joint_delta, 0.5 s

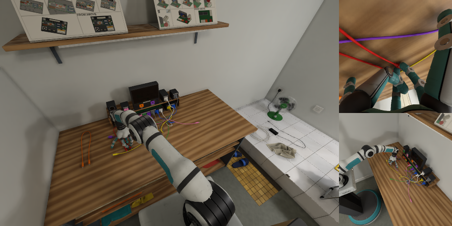R joints -18 75 48 3 76 -171, 664 208 14, -31 -4 -95, -94 -12 31, 26, tips 0 28 100, 111 -36 130, 13 13 148, -7 15 148, -110 -35 131. Torso joints 714. Base. Camera 20 155 865, 67 -30 -68, -41 -91 0

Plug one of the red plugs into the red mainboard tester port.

R500496502500502500485t500500499i501500499m490498497r510497496l498500498 B500500500
